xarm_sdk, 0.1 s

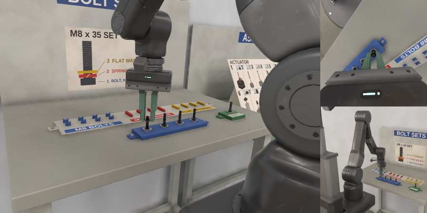R 444 16 913, 0 0 -100, 64 77 0, 15. Base. Camera -58 319 1116, 79 -54 -29, -55 -84 6
arm.set_servo_cartesian([444.0, 16.3, 912.9, 179.9, -0.1, 140.5])
arm.set_gripper_position(114)
base.move(0.0, 0.0, 0.0)

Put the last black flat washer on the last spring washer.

arm.set_servo_cartesian([444.9, 16.5, 897.3, 179.9, -0.1, 140.5])
arm.set_gripper_position(0)
